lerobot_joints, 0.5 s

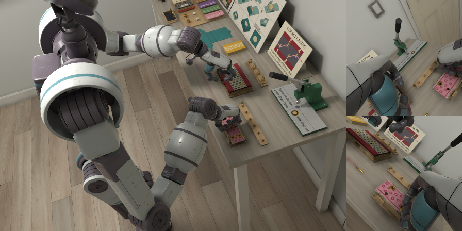R joints 14 17 -36 121 -1 -80 28, 501 -1 34, 2 0 -100, 97 24 2, 0, tips 24 45 133, 28 69 136, 9 54 93. L joints 26 46 -31 128 33 -77 30, 538 172 150, 0 0 -100, -94 34 0, 11, tips 24 -36 134, 26 -80 135, 9 -55 92. Torso joints 557. Base. Camera 189 -1028 1293, 6 69 -72, 95 -26 -17
{"right_j1.pos": 14.2, "right_j2.pos": 17.2, "right_j3.pos": -36.5, "right_j4.pos": 120.9, "right_j5.pos": -0.5, "right_j6.pos": -79.8, "right_j7.pos": 27.7, "right_grip.pos": 0, "right_thumb_x.pos": 24.4, "right_thumb_y.pos": 45.0, "right_thumb_z.pos": 133.1, "right_index_x.pos": 27.8, "right_index_y.pos": 68.5, "right_index_z.pos": 135.5, "right_middle_x.pos": 8.9, "right_middle_y.pos": 54.0, "right_middle_z.pos": 93.0, "left_j1.pos": 26.3, "left_j2.pos": 45.5, "left_j3.pos": -31.0, "left_j4.pos": 128.3, "left_j5.pos": 32.9, "left_j6.pos": -77.0, "left_j7.pos": 29.5, "left_grip.pos": 9, "left_thumb_x.pos": 23.8, "left_thumb_y.pos": -36.0, "left_thumb_z.pos": 133.5, "left_index_x.pos": 26.3, "left_index_y.pos": -79.6, "left_index_z.pos": 134.9, "left_middle_x.pos": 8.6, "left_middle_y.pos": -54.6, "left_middle_z.pos": 92.4, "t1.pos": 557.2, "forward.pos": 0.0, "left.pos": 0.0, "turn_left.pos": 0.0}

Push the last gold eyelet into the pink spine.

{"right_j1.pos": 13.7, "right_j2.pos": 17.4, "right_j3.pos": -36.5, "right_j4.pos": 119.7, "right_j5.pos": -0.8, "right_j6.pos": -78.1, "right_j7.pos": 27.8, "right_grip.pos": 0, "right_thumb_x.pos": 24.3, "right_thumb_y.pos": 48.4, "right_thumb_z.pos": 133.2, "right_index_x.pos": 27.5, "right_index_y.pos": 65.2, "right_index_z.pos": 135.4, "right_middle_x.pos": 8.9, "right_middle_y.pos": 54.0, "right_middle_z.pos": 93.1, "left_j1.pos": 26.4, "left_j2.pos": 45.5, "left_j3.pos": -31.0, "left_j4.pos": 128.2, "left_j5.pos": 33.0, "left_j6.pos": -77.0, "left_j7.pos": 29.5, "left_grip.pos": 9, "left_thumb_x.pos": 23.8, "left_thumb_y.pos": -36.0, "left_thumb_z.pos": 133.5, "left_index_x.pos": 26.2, "left_index_y.pos": -79.6, "left_index_z.pos": 134.8, "left_middle_x.pos": 8.6, "left_middle_y.pos": -54.5, "left_middle_z.pos": 92.2, "t1.pos": 557.1, "forward.pos": -0.1, "left.pos": 0.0, "turn_left.pos": 0.0}
